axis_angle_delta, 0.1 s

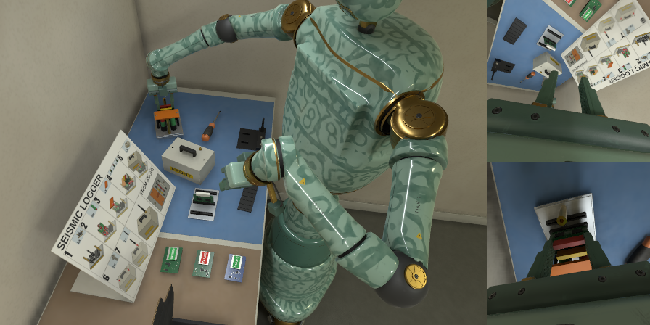R 401 -574 89, 0 2 -100, -99 16 1, 47. L 394 122 392, 23 -48 -85, 97 0 26, 34. Base. Camera 596 579 1040, -29 -59 -75, -92 40 5

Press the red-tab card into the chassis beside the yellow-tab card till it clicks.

right position: 0.0 0.0 -0.3; rotation: 0.96 0.28 0.04 0.3; gripper: 6.2
left position: 0.1 -0.1 0.0
base: 0.0 0.0 0.0
